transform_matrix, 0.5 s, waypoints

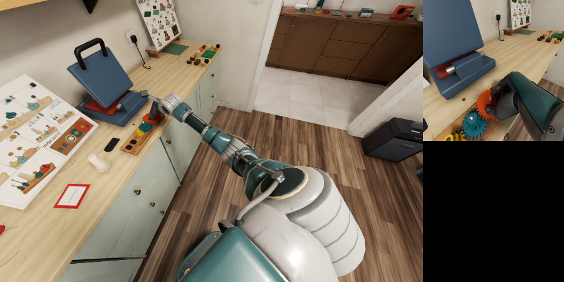R 730 -193 53, 37 53 -76, 83 -56 2, 14, tips 16 25 124, 15 64 126, 7 45 63, -10 43 56, -22 42 51. Base. Camera 110 -53 574, 45 -40 -80, -66 -75 0
matrix: 0.418 0.829 0.372 0.730 0.641 -0.559 0.526 -0.193 0.644 0.019 -0.765 0.053; gripper: 0.014; thumb: 0.016 0.025 0.124; index: 0.015 0.064 0.126; middle: 0.007 0.045 0.063; ring: -0.010 0.043 0.056; little: -0.022 0.042 0.051
base: 0.000 0.000 0.000

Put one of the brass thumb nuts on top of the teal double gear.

matrix: 0.445 0.819 0.361 0.722 0.650 -0.573 0.499 -0.204 0.615 0.013 -0.788 0.079; gripper: 0.025; thumb: 0.015 0.019 0.124; index: 0.015 0.074 0.126; middle: 0.007 0.044 0.070; ring: -0.010 0.041 0.062; little: -0.021 0.040 0.056
